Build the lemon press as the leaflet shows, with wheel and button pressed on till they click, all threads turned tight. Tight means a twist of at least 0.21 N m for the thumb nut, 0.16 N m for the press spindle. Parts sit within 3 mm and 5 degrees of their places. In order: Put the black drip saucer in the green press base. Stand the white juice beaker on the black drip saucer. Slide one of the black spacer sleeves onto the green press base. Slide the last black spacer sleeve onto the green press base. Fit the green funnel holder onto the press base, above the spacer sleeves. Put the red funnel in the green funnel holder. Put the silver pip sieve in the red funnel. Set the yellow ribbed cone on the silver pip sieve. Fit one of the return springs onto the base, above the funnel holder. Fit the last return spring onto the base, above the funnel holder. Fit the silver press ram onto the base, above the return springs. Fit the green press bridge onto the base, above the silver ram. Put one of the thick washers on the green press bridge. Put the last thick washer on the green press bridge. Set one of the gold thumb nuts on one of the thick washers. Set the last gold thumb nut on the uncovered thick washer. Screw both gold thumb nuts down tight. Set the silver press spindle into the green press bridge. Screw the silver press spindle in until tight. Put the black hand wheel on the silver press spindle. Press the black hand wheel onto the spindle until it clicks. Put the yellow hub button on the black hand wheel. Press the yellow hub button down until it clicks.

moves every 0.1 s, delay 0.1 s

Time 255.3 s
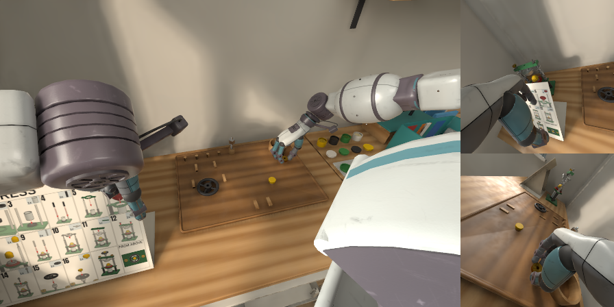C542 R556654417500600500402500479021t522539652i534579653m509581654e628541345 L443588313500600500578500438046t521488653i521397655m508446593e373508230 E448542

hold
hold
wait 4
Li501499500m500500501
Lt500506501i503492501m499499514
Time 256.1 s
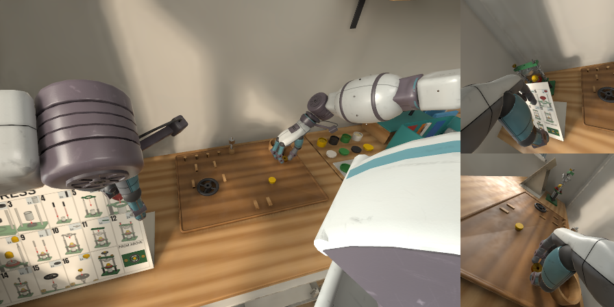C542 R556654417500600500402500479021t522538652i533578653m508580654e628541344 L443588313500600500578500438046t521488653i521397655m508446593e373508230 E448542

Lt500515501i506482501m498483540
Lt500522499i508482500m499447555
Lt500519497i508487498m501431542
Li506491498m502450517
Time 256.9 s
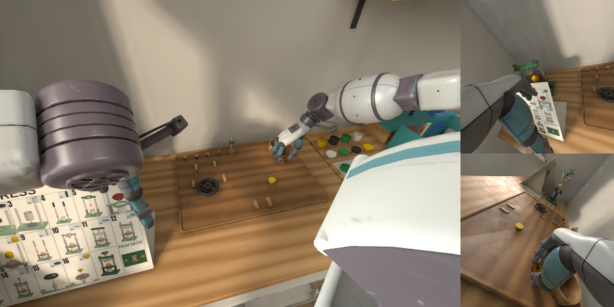C542 R556654417500600500402500479021t522538652i533578653m508580654e628541345 L443588313500600500578500438119t521514651i533370654m509371655e373508230 E448542

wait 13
Rt499509498
hold
R500497500 Lt500491502i500503501m500503500
R500490500 Lt500487502i500506501m500506500
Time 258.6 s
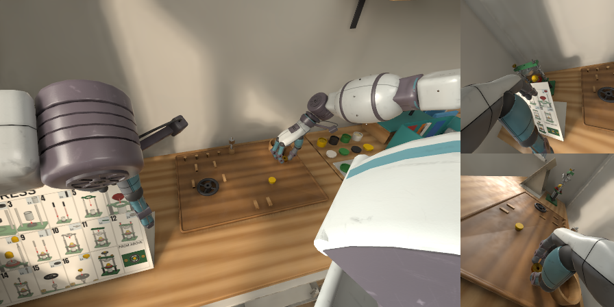C542 R556654417500600500402500479021t521538653i533578653m508580654e628541345 L443588313500600500578500438119t521514651i533370654m509370655e373508230 E448542

R497481499 Lt500486502i500509501m500509500
R492474497e508498491 Lt500488500i500510500m500510500
R482469495e507499492 Lt500490500i500510500m500511500
R469467492 Lt500491500i500510500m500511500
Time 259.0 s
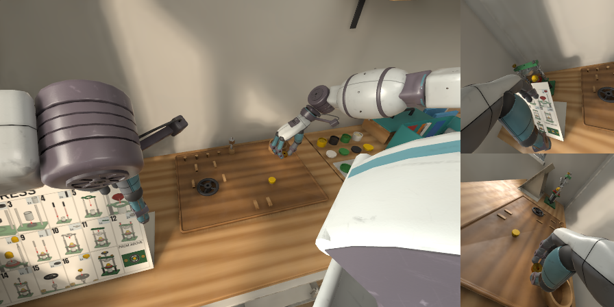C542 R553645416500600501402500479021t521538653i533578653m508580654e630541342 L443588313500600500578500438093t522496654i533383655m509381655e373508230 E448542

R459466490500499500500 Lt500491500i501510500m500511500
R452466487500497500500 Lt500490500i501510500m500510500
R448467486499495500500 Lt500491500i500510500m500510500
R447468486499495500500 Lt500491500i500510500m500511500
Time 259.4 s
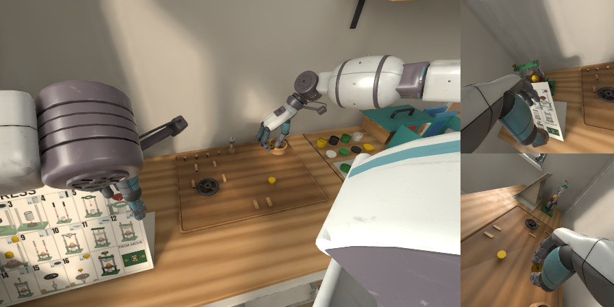C542 R535630411501600501403501476021t521538653i533578653m508580654e630539342 L443588313500600500578500438068t521484654i534396655m509395655e373508230 E448542

R446469486500494501500 Lt500492500i500510500m500511500
R447469485500494501500 Lt500498500i500501500m500506500
R446470485500493500500 Lt500499499i500503499m500502499
R446470485500493500500 Lt500501500i500503500m500501500
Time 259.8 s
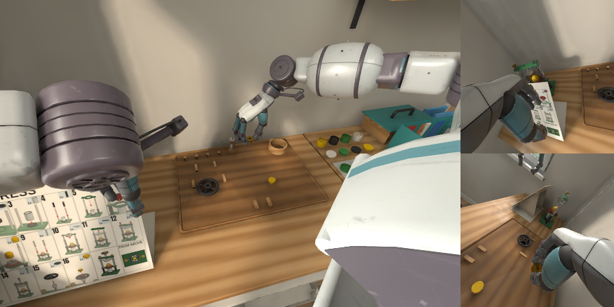C542 R511617405501600501405501468021t521538653i533578653m508580654e623540349 L443588313500600500578500438051t522477654i534404655m509406655e373508230 E448542

R445470485499493501500 Lt500497500i500506500m500504500
R446471485499492501500 Lt500499500i500501500m500501500
R446471484500492500500 L496499503t500493499i500503499m500503499
R445472484500492500500 L487496508t500498500i500502500m500502500
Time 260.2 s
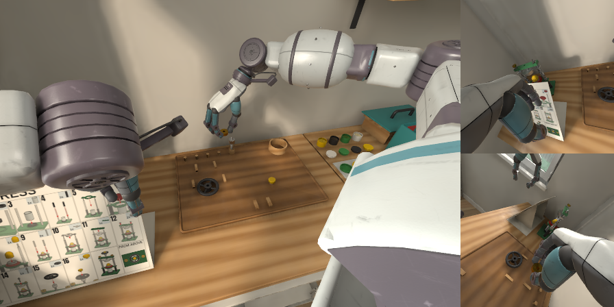C542 R488604398500600501410501457021t521538653i533578653m508580654e610543360 L443588313500600500578500438046t522476653i534409655m509409654e373508230 E448542

R444472484500492501500 L477493513t500498500m500501500
R444472484500491501500e455501524 L468491517t500493499i499504499m500504499
R445472485500491500500e451497523 L461488521500499500500t499500500i499500500m501500500
R445472485500492500500e448496521 L454485525500498500500t500502500i500499500e494496483
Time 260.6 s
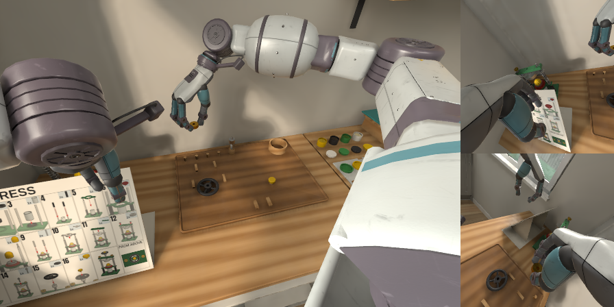C542 R464591391500600501416500446021t521538653i533578653m508580654e591544371 L432585319500600499578500438036t522470653i533413654m509412654e370509226 E448542

R444475484500493500500e446496519 L450483528501497500500m500498501e494496485
R444476484500492501500e444495516 L448481529501497500500e496499489
R443477484500492501500e442494513 L446481529501497500500e497501492
R442478484500493500500e440493510 L446481529501497500500e499499496
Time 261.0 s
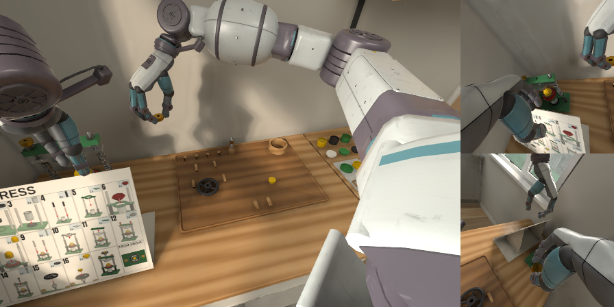C542 R442581385500600501422500437021t521538653i533578653m508580654e567542379 L413578330500600499581499441042t521473653i533411654m509410654e368508220 E448542

R441481484500494500500e437493507 L446482529501497500500
R441485484500494501500e439493503 L445484529501497501500
R442491485500495501500e440494500 L445488529501497501500
R446498487501496500500e444497497 L445492530501497501500
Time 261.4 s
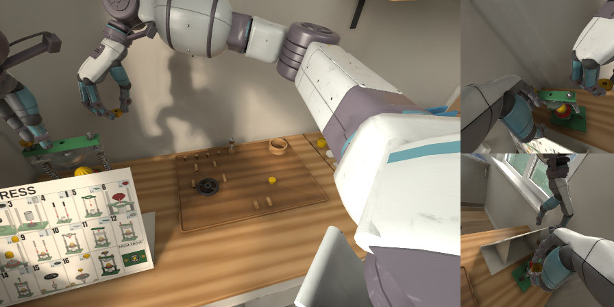C542 R414572377500600500430500429021t521538653i533578653m508580654e540539382 L386570344501600499584499445042t522473653i533411654m509410655e368508220 E448542

R454507489501496500500e454501495 L447499530501497501500
R465512493500497501500 L451503529
R478517496500498501500 L460512524501499501500
R491518498 L472520517
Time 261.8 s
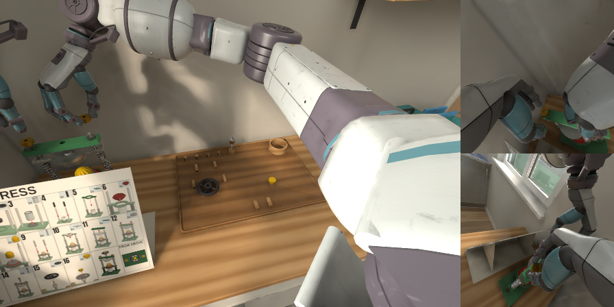C542 R395576373501600500433500425021t521538653i533578653m508580654e519539380 L364570356501600499585498448042t522473653i533411654m509410655e370511226 E448542

R498512500 L484521511
R501505500 L494519505e500508505
L499514502
hold
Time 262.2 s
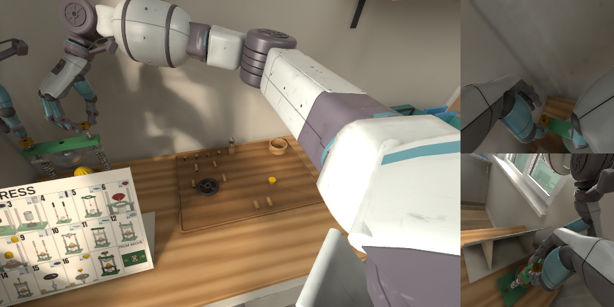C542 R394580373500600500434500425021t521538653i533578653m508580654e517542380 L357578360500600499586499448042t522473653i533411654m509410655e370517230 E448542

R500500500
hold
Rt501509497i500495499
hold
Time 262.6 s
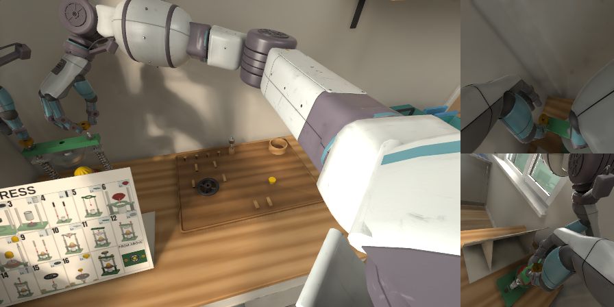C542 R394580373500600500434500425020t521538653i533578653m508580654e517542380 L357579360500600499585500448042t522473653i533411654m509410655e370518230 E448542

hold
R501501499
R501502498
R501501499
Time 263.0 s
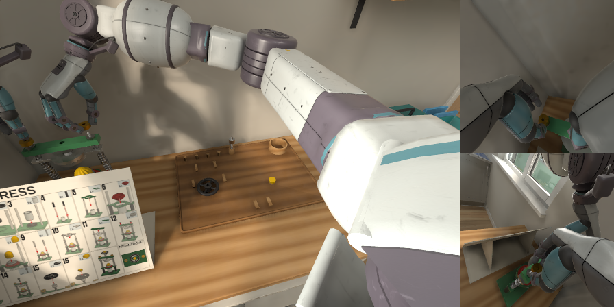C542 R394580372500600500434500425020t521538652i534577653m508580654e517542380 L357579360500600499585500448042t522473653i533411654m509410655e370518230 E448542

R500501500
R500504500
R500508500
R500508500
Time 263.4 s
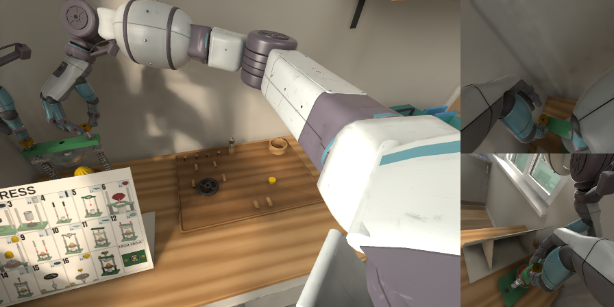C542 R394582372500600500434500425020t521538652i534577653m508580654e517542380 L357579360500600499585500448042t522473653i533411654m509410655e370518230 E448542

R500506500
R500504500
hold
hold
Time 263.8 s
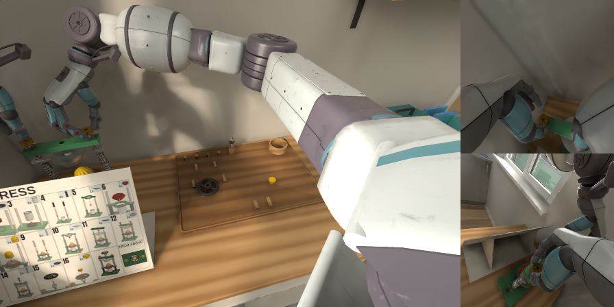C542 R394584372500600500434500425020t521538652i534577653m508580654e517544380 L357579360500600499585500448042t522473653i533411654m509410655e370518230 E448542

hold
R501502500500499500500e500497500
R501504500t502509498i499496499
hold
hold
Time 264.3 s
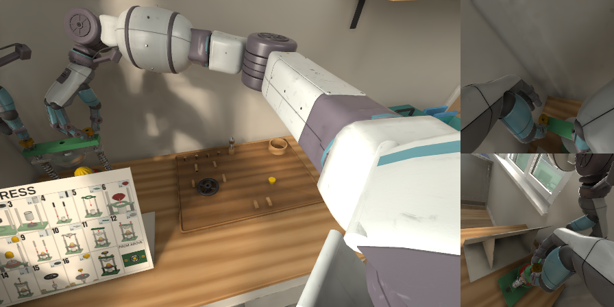C542 R394585372500600500434500424020t521538652i534577654m508580654e518544380 L357579360500600499585500448042t522473653i533411654m509410655e370518230 E448542

hold
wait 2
L501505500
L501511500
L500514500
